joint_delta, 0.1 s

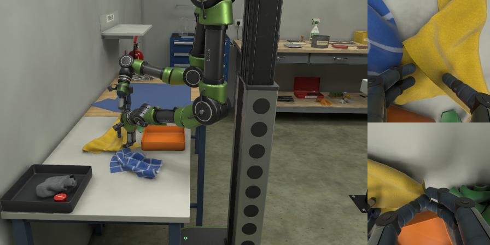R joints 17 -1 101 40 -100 94, 459 -263 117, 0 -1 -100, -23 -97 1, 0, tips 0 -7 145, 12 4 147, -12 2 147. L joints -39 -7 86 28 -12 150, 443 -99 42, 33 -33 -88, 62 -63 47, 40, tips 0 29 145, 12 -28 146, -12 -28 146. Torso joints 749. Base. Camera 164 1305 686, 0 -93 -37, -100 -1 1

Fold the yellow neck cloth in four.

Rt500520489i500483490m500483491 L503505483541509458500t500500500i500500500m500500500 B500500500
